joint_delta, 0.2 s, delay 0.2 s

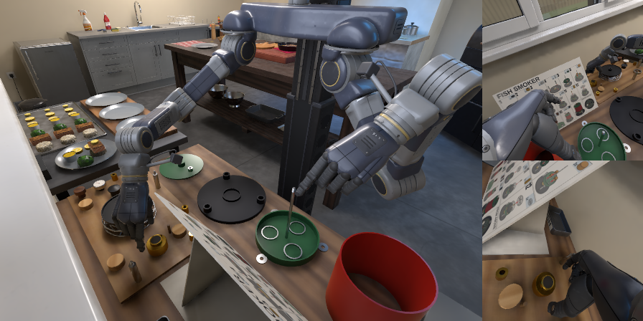R joints 2 61 -56 48 56 -57 -16, 634 50 72, 0 0 -100, 65 76 0, 47, tips 15 4 124, 15 89 125, 6 44 74, -10 40 66, -21 39 60. L joints 74 50 -26 109 78 -115 7, 372 352 282, -5 -37 -93, -99 13 0, 72, tips 15 12 123, 15 -106 124, 6 -44 75, -10 -40 66, -21 -39 60. Torso joints 589. Base. Camera 741 526 582, -56 -61 -56, -74 67 0

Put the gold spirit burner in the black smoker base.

R498460492510481534502494t500504500i500495500m500500500r499500500l500500500 L500500500500500500500499t500500500i500500500m500500500r500500500l500499500 B500500500
